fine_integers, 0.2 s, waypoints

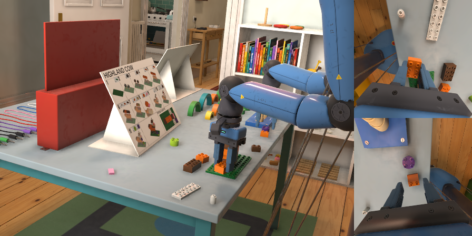R 310 -375 48, 0 0 -100, -99 -16 0, 52. L 288 151 61, 0 0 -100, 97 -23 0, 31. Base. Camera -66 1207 520, 42 -86 -29, -89 -46 7
31023,-37500,4799,23907,-20340,26,5192,28840,15093,6101,24574,19510,-11,3071,0,0,0

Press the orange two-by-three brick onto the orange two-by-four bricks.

31018,-37508,4799,23908,-20341,27,5192,28964,14216,11754,23929,20298,-9,1,-21,-13,5
